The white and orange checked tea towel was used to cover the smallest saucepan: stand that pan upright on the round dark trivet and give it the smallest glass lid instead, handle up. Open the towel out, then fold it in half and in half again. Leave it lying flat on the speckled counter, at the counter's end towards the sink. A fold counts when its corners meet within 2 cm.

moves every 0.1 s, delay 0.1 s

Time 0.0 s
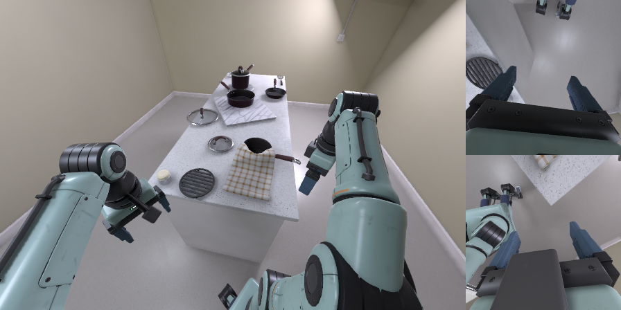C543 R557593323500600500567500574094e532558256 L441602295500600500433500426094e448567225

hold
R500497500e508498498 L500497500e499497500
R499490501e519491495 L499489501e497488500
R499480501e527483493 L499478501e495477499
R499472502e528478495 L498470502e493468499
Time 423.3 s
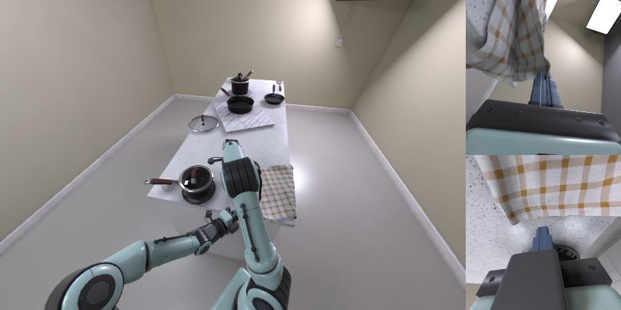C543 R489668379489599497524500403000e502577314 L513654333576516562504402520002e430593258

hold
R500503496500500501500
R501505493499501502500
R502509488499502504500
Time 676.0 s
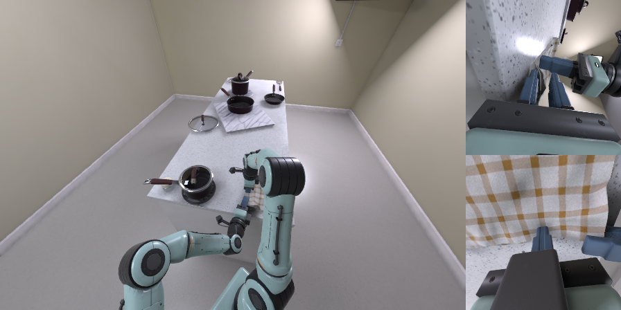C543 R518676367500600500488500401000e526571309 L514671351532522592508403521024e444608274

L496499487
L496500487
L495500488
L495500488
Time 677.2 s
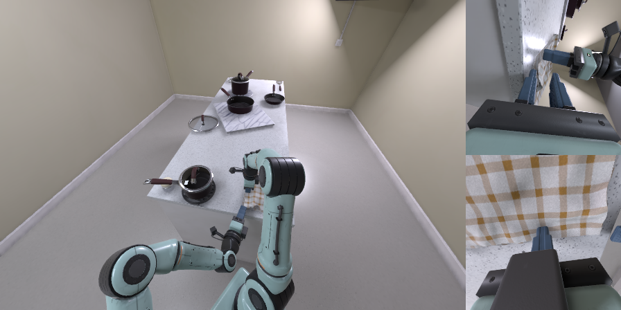C543 R518676367500600500488500401000e526571309 L510669338535522591512402518027e439604270

L499489478505510508500
L499492484504508506500
L500496491502504504500
hold
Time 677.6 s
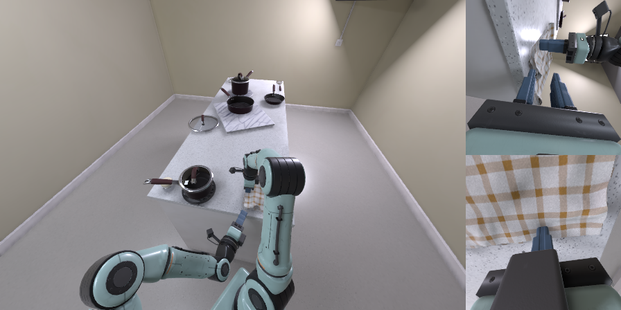C543 R518676367500600500488500401000e526571309 L509665330543520588523403511030e435598265

hold
hold
R500495500
R500488500
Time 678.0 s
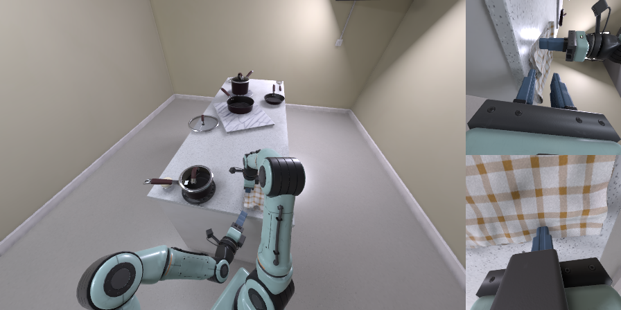C543 R518676367500600500488500401000e526571309 L509665330543520588524404511030e435598265

R500479499
R501474496500500500510
R504476487500500500507
R506482476500500500510
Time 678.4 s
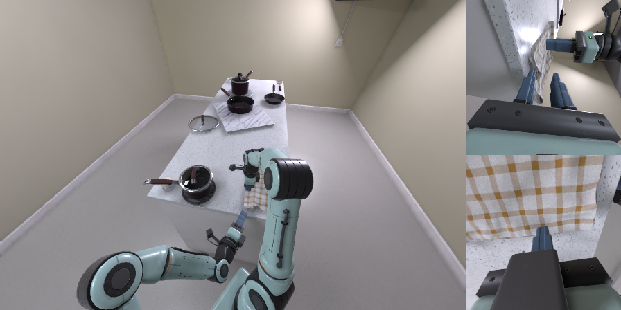C543 R518668366500600500488500401004e530568304 L509665330543520588524404511030e435598265

R509489465
R510492458500500500503
R511496458
R510499462
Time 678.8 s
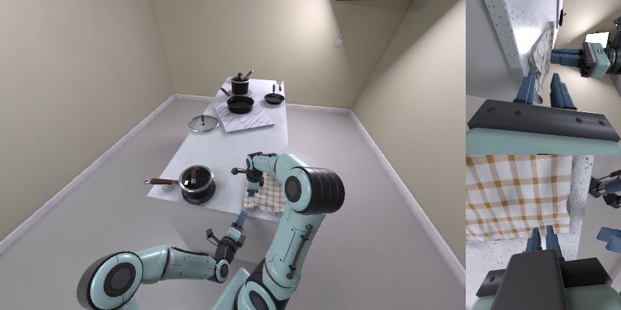C543 R521665353500600500488500401014e541565293 L509665330543520588524404511030e435598265

R506507473
R503513485499500500500
R500517494
R500517498
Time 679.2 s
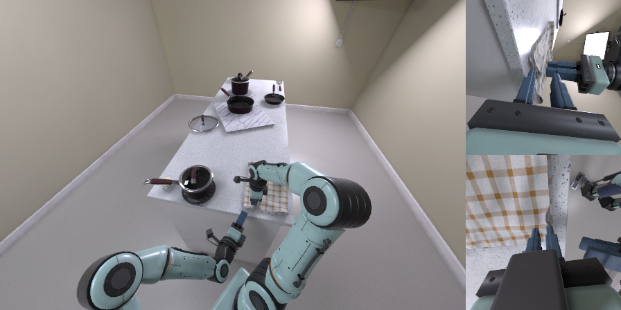C543 R523668346500600500488500401014e544565290 L509665330543520588524404511030e435598265

R500516499
R500516500
R499515499
R499513500
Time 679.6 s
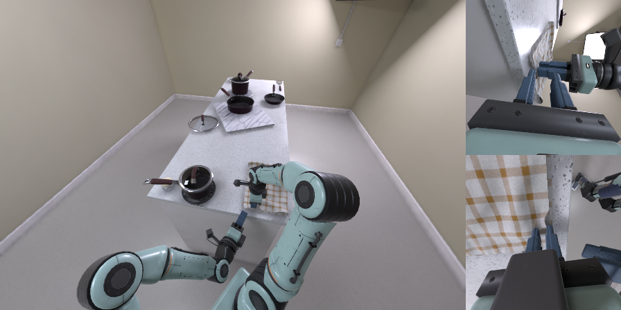C543 R523674346500600500488500401014e541565293 L509665330543520588524404511030e435598265

R499509500
R500503500
R500496500
R500489500
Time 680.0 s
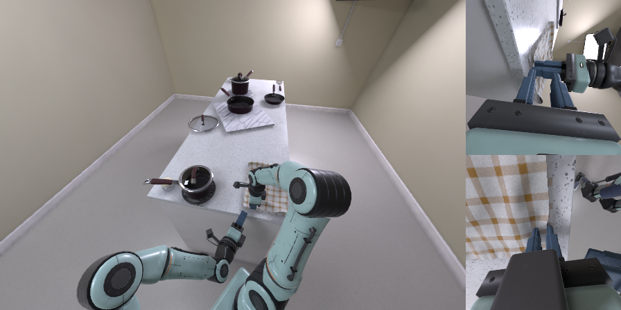C543 R522676346500600500488499401014e540565294 L509665330543520588524404511030e435598265

R500481501
R499475503500500500506
R496475511
R493478520500500500509
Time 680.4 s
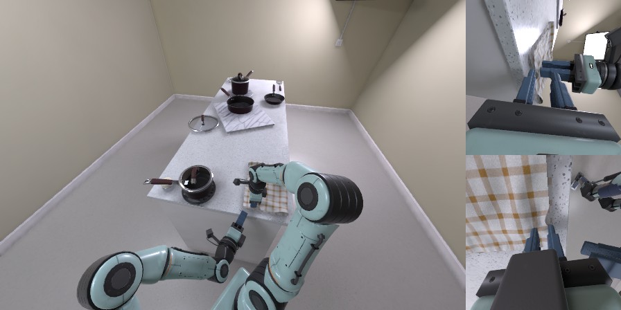C543 R522669346500600500488500401020e543565291 L509665330543520588524404511030e435598265

R491484528
R489487532500500500503
R491491528
R493493521
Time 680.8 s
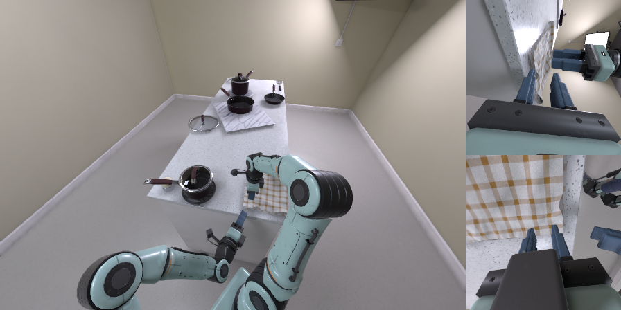C543 R519663357499600500488500401030e538565296 L509665330543520588524404511030e435598265

R496497511
hold
R500500501
hold
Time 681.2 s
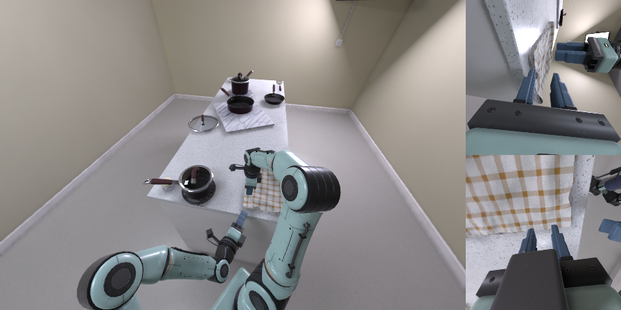C543 R518662360499600500488500401030e536566298 L509665330543520588524404511030e435598265

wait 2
R503494498500500500507 L499498497500500500507
R507486495500500500524 L498496494499500500525
R515472491 L495492489499500501500
R522462486500500500513 L493489484498500501513
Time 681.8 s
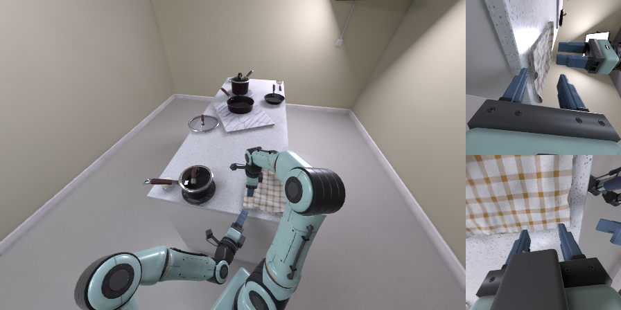C543 R520658358499600500488500401054e540565294 L509664328543521588524404511055e435596263

R531458481 L491486482497500502500
R540461477500500500505 L490485482497501502504
R550470473 L490484485497501503500
R556478470499501500504e534505458 L490484487497501503505
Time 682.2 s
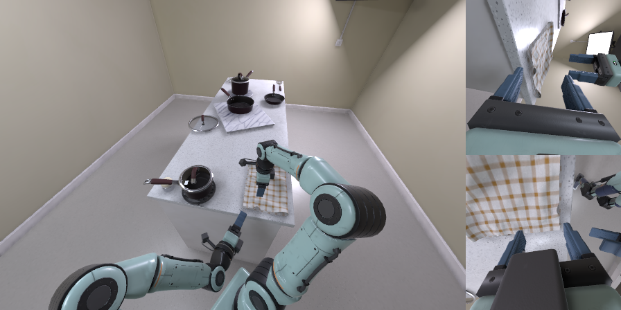C543 R532645351499600500488500401072e551565281 L505659322543525587527405514072e433588256

R560485468e531507458 L490484489497501504500
R561487468499501500504e528509459 L490485490497501504504
R561488468500501500500e522510460 L489485491497500504500
R561487469500502500504e518510461 L490485490497500504504
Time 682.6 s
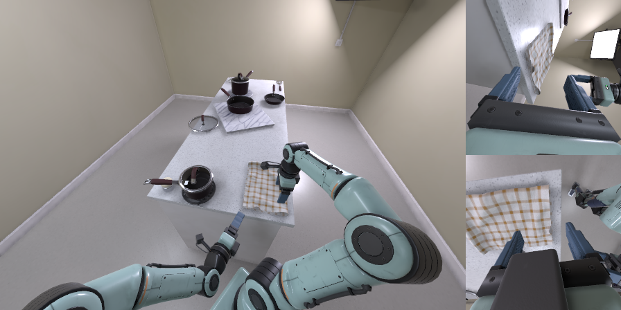C543 R553640340499600500486500401080e561568267 L502654319542530585531407517081e432580247

R562487468e515511464 L490485490497500504500
R562487468500501499505e513511468 L490485490497501504504
R562488468499501499500e512511471 L489485490497501503500
R562488469500501499503e511511475 L490485490497501503504
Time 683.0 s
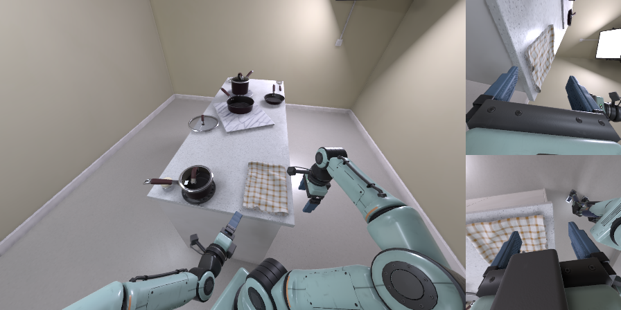C543 R571636331499600500485500401089e565570257 L499649316541534584535408520089e432575239

R560488470e510511479 L490485491497501503500
R556489472500501500500e509510484 L491487492497501504500
R546491476e507508489 L493489493
R533493483499501500500e505505495 L495491494498500502500
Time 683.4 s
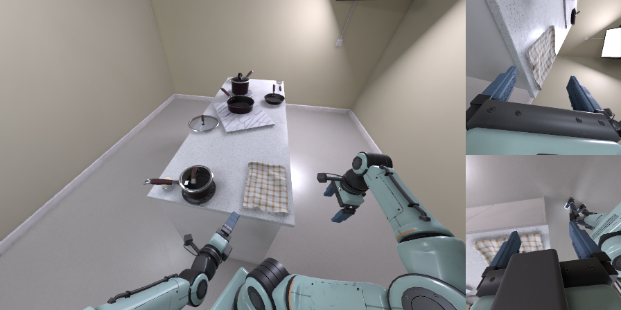C543 R591632320499600500484500401092e569574249 L495645313541539583539411523093e433570228

R517496491 L496495498499500501500
hold
hold
hold
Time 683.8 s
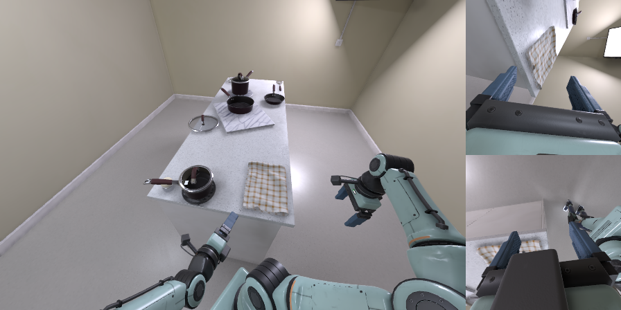C543 R598630317499600499483499401092e570576248 L494643312540540582540412524093e433568224

hold
hold
L500501500
hold
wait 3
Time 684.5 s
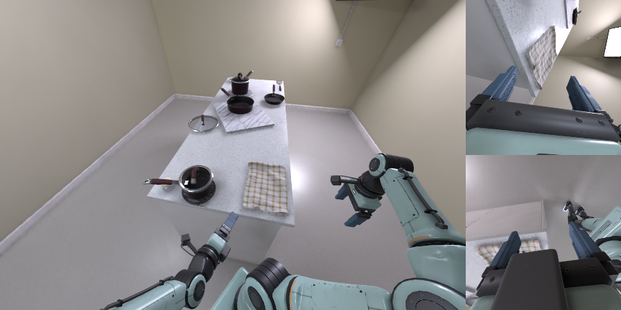C543 R598630317499600499483499401092e570576248 L494643312540540582540412524093e433568224

hold
hold
hold
hold
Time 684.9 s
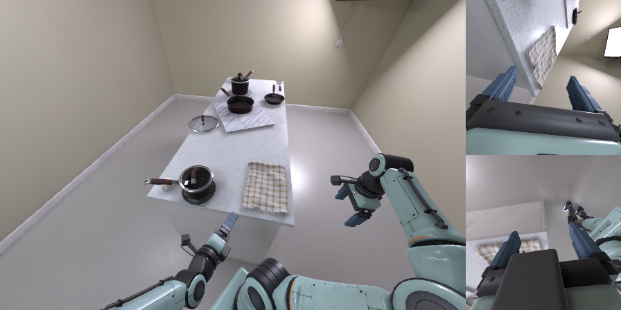C543 R598630317499600499483499401092e570576248 L494643312540540582540412524093e433568224

hold
hold
hold
hold
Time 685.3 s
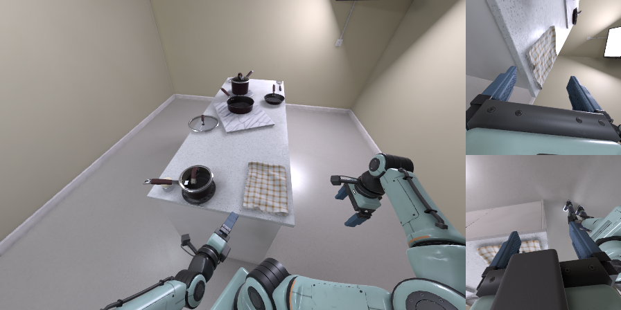C543 R598630317499600499483499401092e570576248 L494643312540540582540412524093e433568224

done
